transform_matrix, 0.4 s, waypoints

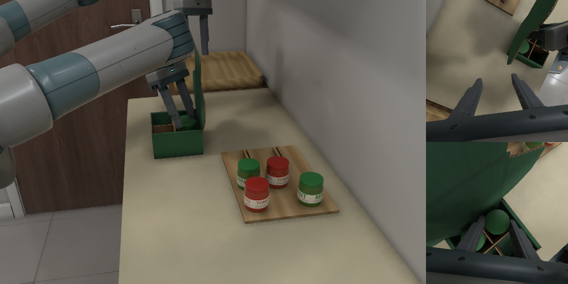R 607 130 915, 18 -37 -91, -90 -43 0, 54. L 743 318 1054, -8 -23 -97, -96 -25 14, 66. Base. Camera 144 -930 1455, 41 78 -47, 88 -47 -2
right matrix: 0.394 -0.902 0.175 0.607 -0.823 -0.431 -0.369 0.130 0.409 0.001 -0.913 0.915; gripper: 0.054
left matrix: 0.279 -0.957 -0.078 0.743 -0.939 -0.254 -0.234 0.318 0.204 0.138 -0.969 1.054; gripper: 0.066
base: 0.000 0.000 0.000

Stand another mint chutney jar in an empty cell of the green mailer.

right matrix: 0.394 -0.902 0.176 0.608 -0.822 -0.431 -0.371 0.129 0.411 0.001 -0.912 0.896; gripper: 0.044
left matrix: 0.279 -0.957 -0.078 0.743 -0.938 -0.254 -0.234 0.319 0.204 0.139 -0.969 1.054
